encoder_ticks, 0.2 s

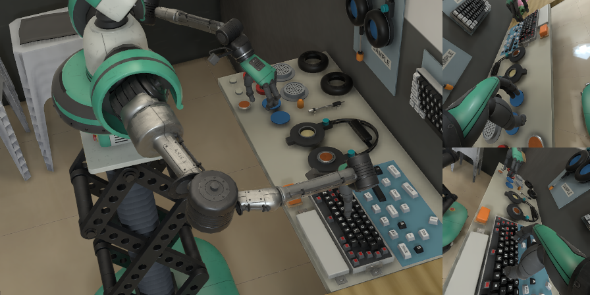R joints 37 73 -42 86 113 -68 -72, 446 -375 83, -1 1 -100, 34 94 1, 64, tips 15 7 125, 24 86 126, 7 86 126, -10 40 66, -22 39 59. L joints 35 53 -53 123 54 -58 3, 391 83 65, 1 0 -100, -58 82 0, 46, tips 15 -17 125, 24 -77 125, 6 -78 126, -10 -40 66, -22 -39 60. Torso joints 327. Base. Camera -58 -1369 1249, 16 73 -66, 95 -29 -9
2471,2881,1567,3028,3331,1272,1226,64,15,7,125,24,86,126,7,86,126,-10,40,66,-22,39,59,2450,2652,1442,3450,2667,1385,2086,46,15,-17,125,24,-77,125,6,-78,126,-10,-40,66,-22,-39,60,327,0,0,2048

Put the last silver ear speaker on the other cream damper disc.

2471,2880,1567,3027,3330,1272,1226,64,15,7,125,24,86,126,7,86,126,-10,40,66,-21,39,59,2385,2809,1482,3502,2753,1475,2027,45,15,-16,125,24,-76,125,6,-78,126,-10,-40,66,-21,-39,60,327,0,0,2048
